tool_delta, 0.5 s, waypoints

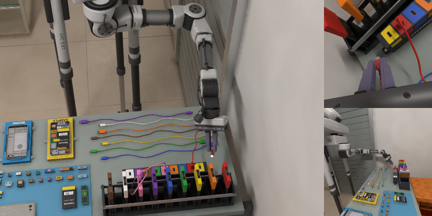R 222 1514 1070, 8 79 -61, -91 30 28, 11. Base. Camera 1624, 2 77 64, 100 -3 0

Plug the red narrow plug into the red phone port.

R585449468499445574495 B500500500
